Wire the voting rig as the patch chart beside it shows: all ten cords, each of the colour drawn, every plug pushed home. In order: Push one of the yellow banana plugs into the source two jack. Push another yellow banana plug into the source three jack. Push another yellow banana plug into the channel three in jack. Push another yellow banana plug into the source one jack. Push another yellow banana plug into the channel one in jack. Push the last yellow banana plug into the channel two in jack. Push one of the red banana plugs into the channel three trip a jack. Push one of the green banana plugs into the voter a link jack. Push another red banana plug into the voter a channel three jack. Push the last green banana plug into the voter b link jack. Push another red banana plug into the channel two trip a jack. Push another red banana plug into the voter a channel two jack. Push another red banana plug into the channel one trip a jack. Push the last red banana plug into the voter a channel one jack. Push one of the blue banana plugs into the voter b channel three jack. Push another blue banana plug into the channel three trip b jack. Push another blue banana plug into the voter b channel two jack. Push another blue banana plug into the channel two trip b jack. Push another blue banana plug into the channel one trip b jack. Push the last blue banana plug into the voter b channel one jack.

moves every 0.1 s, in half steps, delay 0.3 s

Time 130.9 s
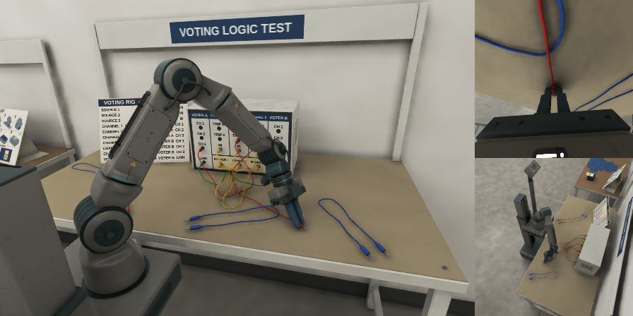C523 R543638435533587462575500566010e464529430

R436444562500456500500
R423456574500446500500
R416464579500442500500
R413468580500440500500
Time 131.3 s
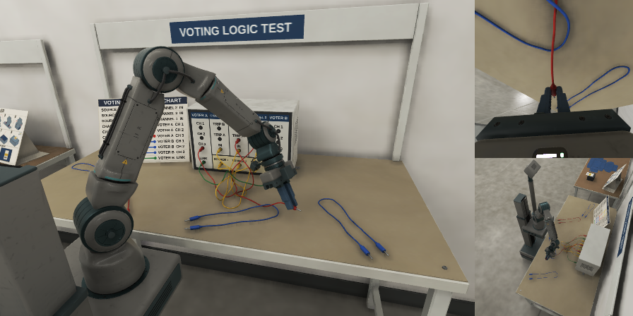C523 R535625443540587469561500579010e451520425

R413470580500440500500
R413468580500440500500
R415470581500440500500
R414472582500438500500
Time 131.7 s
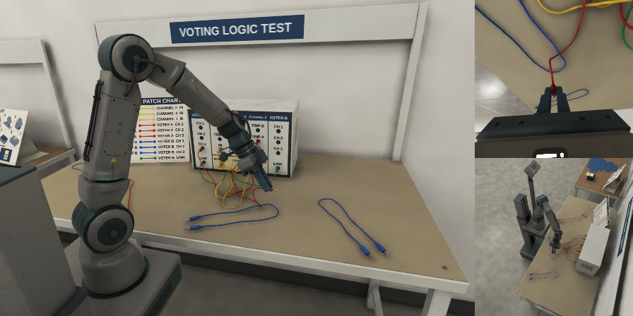C523 R517618459549586488524500597010e437514418

R413474582500438500500
R413474582502438501500
R413476582502438501500
R414478582500438500500
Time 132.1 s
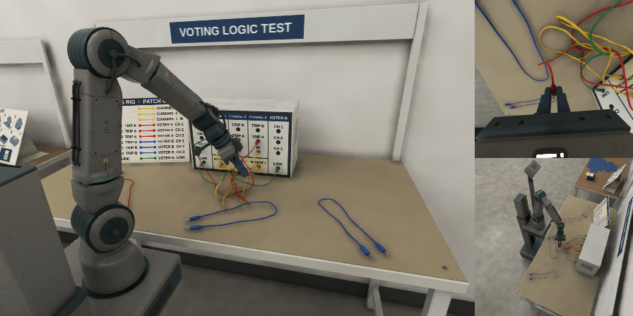C523 R500612475550586509482501598010e427511411

R412478583500438500500
R410480583500438500500
R410480583502438501500
R412482583502438501500
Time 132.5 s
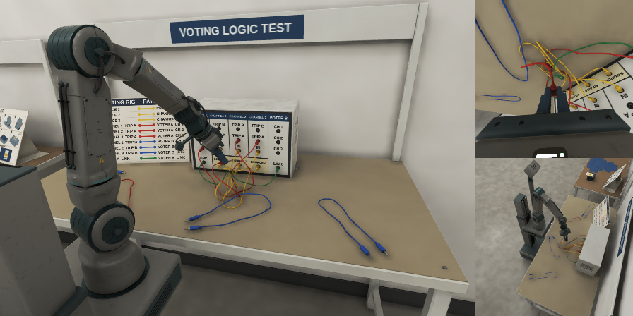C523 R482607491542586529442501582010e422511408

R414482582502438501500
R422486584500444500500
R439492586500452500500
R463502584499466502500
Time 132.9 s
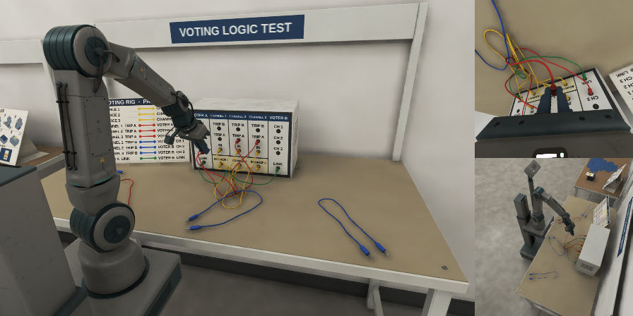C523 R464603507526586544414500551010e421511409

R491508576501482503500
R507510557502494501500e538514546
R510508534
R506504514
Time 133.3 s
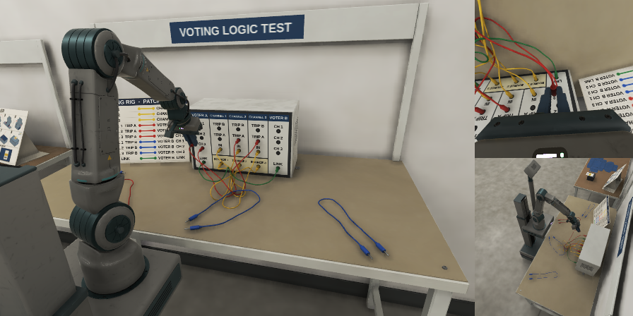C523 R455603523514586548404500528010e427513419

R501500507
hold
hold
hold
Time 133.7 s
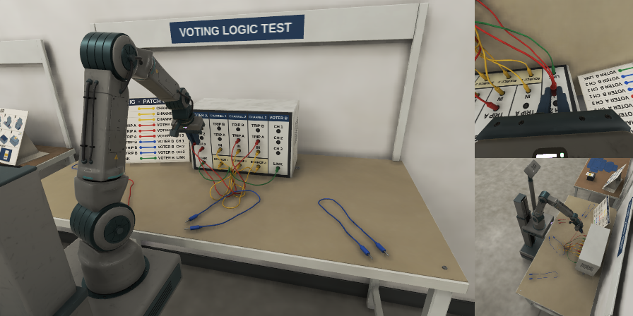C523 R456604528514586549404500527010e430514423

hold
R504500511500498500500
R507498521503496499500
R508498529
R508498529503498499500
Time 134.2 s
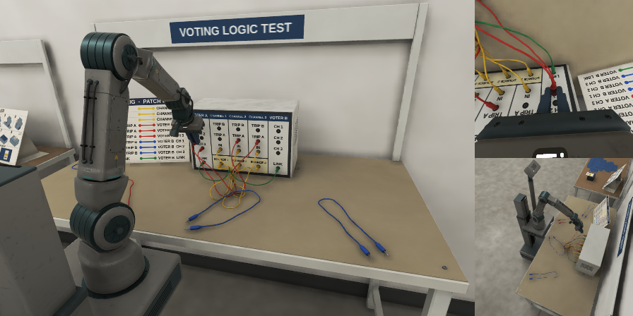C523 R457604529514586549404500527010e431514423

R506500523
R507502521
R506502519
R505500521
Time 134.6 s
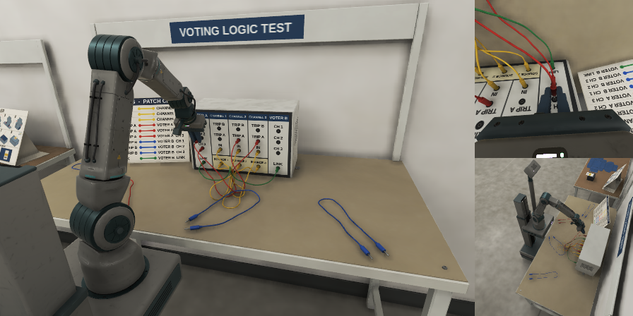C523 R458604535513585551403500525010e433516427

R506500523
R507500526
R507500526
R506500523
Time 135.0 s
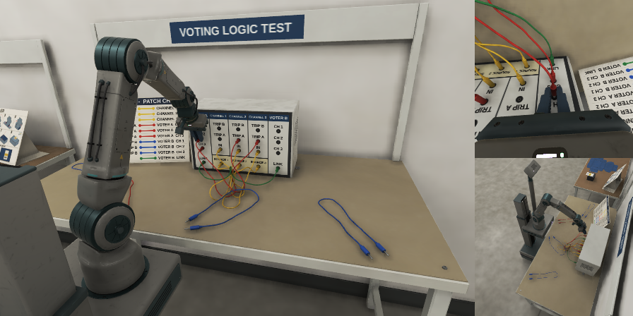C523 R459604538513586550403500525010e435517431

hold
hold
R502500505
R500500500
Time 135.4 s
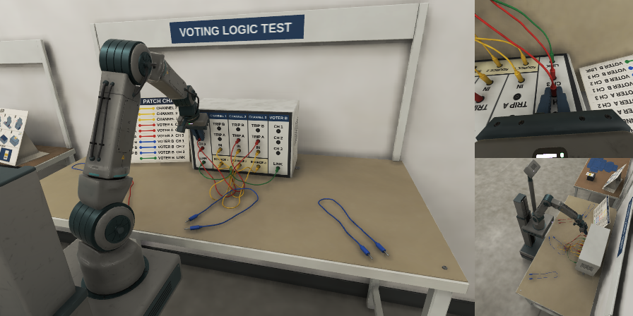C523 R460604540513586549403500525010e436518433

R499500497
R498500495
hold
hold
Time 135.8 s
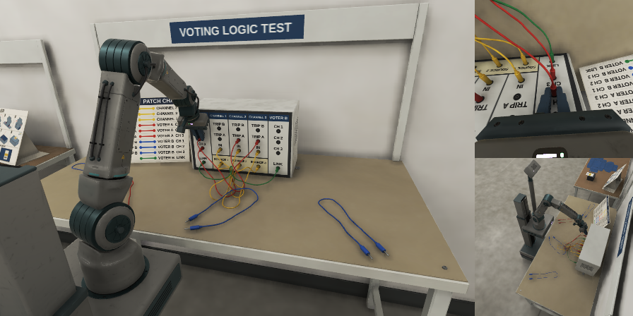C523 R460605540513585550403500525010e435518432

R498498495500500500516
hold
R499498497
hold
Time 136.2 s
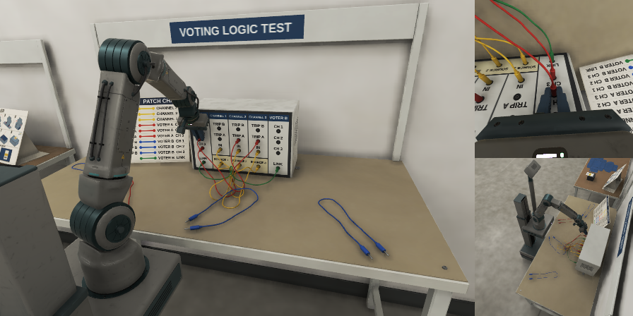C523 R460605540513585551403500525026e435518432

R499498497
R495484482
R489468463500502500500
R477458442500512500500
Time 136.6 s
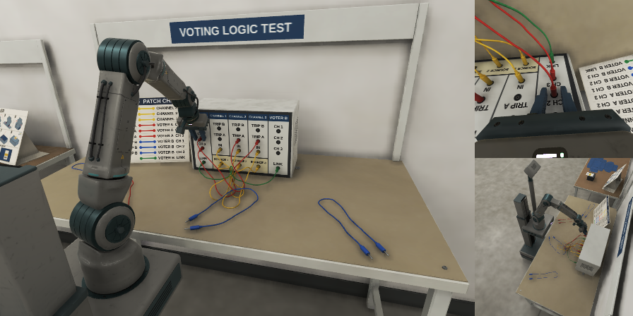C523 R459604539513585551403500525026e435517431

R466458429497526501500
R457476429497542501500
R458496437497554501500
R456512445498562499500
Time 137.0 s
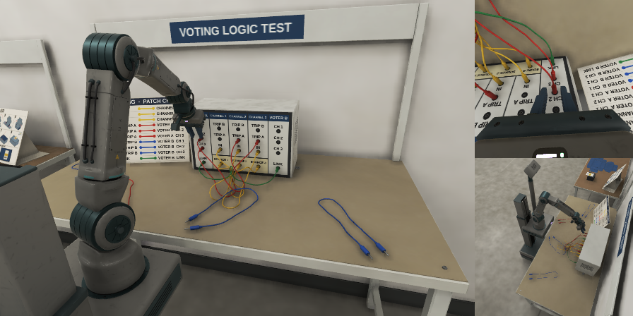C523 R456597529517585549406500533026e427513421

R456516449498564499500
R455516451500564500500
R458516450499564502500
R458516450499564502500
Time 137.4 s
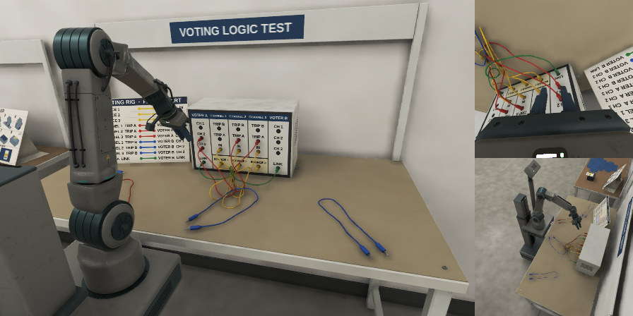C523 R447598517535585538426500567026e420511415

R456518449497562501500
R456520449497562501500
R456520449499562502500
R456520449499564502500
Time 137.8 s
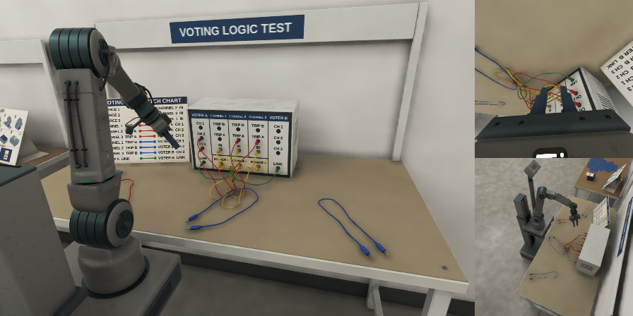C523 R439601507548585520461500592026e418512417

R454522448499564502500
R453522450497564501500
R455522451497562501500
R455524451499562502500
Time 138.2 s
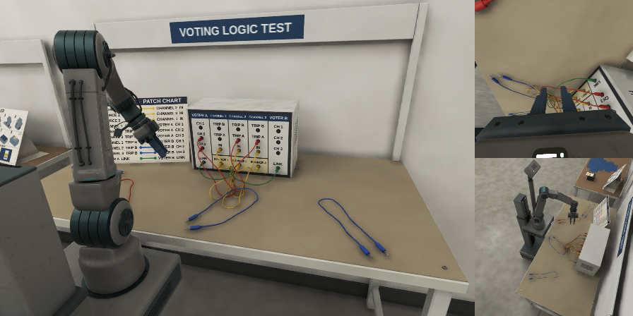C523 R430605497551586498503500600026e417513422

R455526451500562500500
R454526448500562500500
R453526450499562502500
R453526450499562502500
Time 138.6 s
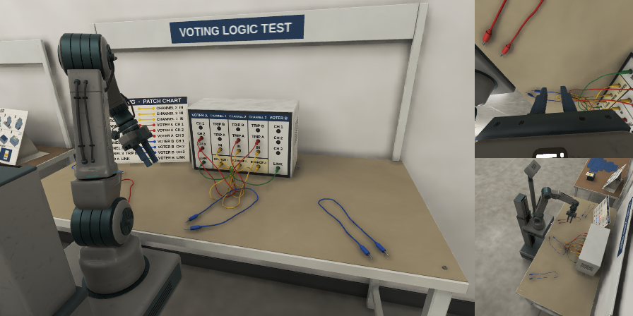C523 R421610487546586477545500589026e415514427

R454526453499562502500
R463522462500550500500e506502505
R475518470500536500500
R481516475500528500500e492500498
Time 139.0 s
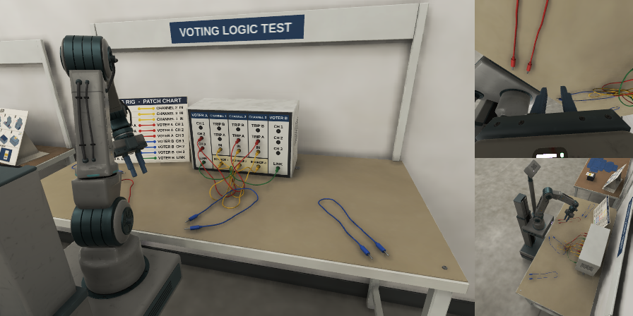C523 R412615477532586460578500563026e415515430

R480516477500528500500e468498493
R478522473500528500500e450498488
R482534464499528502500e445500489
R488538465502522501500e453502490
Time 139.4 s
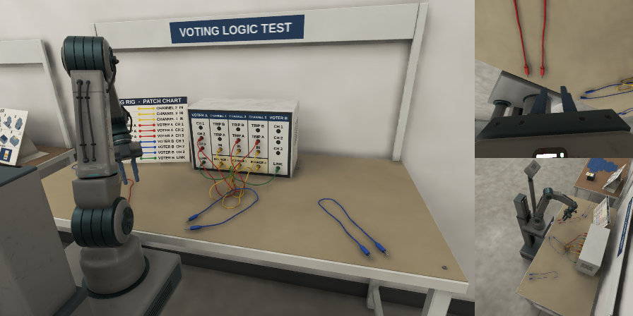C523 R407619471522586454590500543026e413515430

R496530476502514501500e473502496
R501516489
R502508496
hold
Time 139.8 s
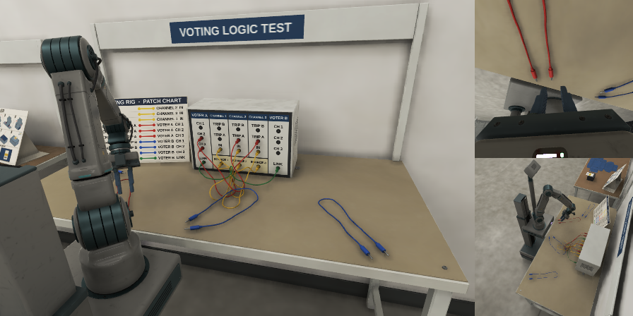C523 R404625465514587452596500529026e404515428

hold
hold
R500514496
R500532491500498500500
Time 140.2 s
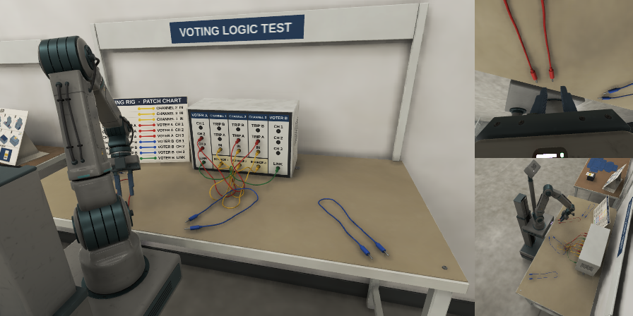C523 R405626464514587452596500528026e404516428

R499546488
R499548488
R500544491
R499540493
R499532497
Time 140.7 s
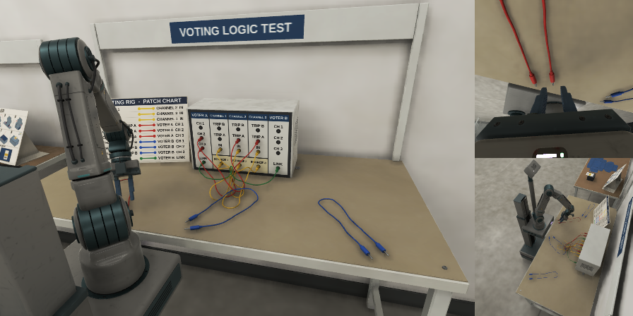C523 R404633463514587452596500529026e402517432

R501524498
R501512498
R501508498
hold
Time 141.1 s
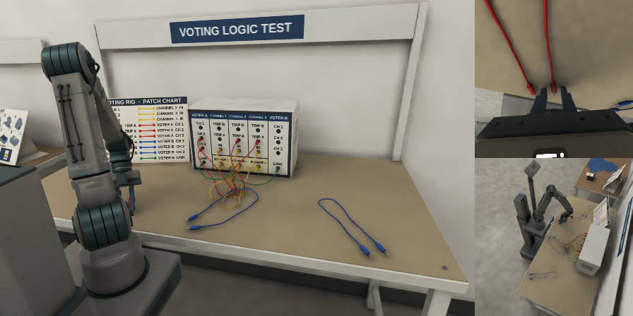C523 R404640461514587452596500529026e399519436

hold
R501508498500500500474
hold
hold
hold
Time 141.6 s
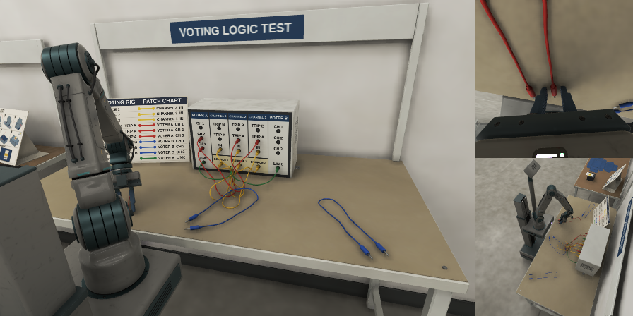C523 R404640461515587452596500529026e399519436

R499494497
R500470500
R507442508499490502500
R522422520500476500500
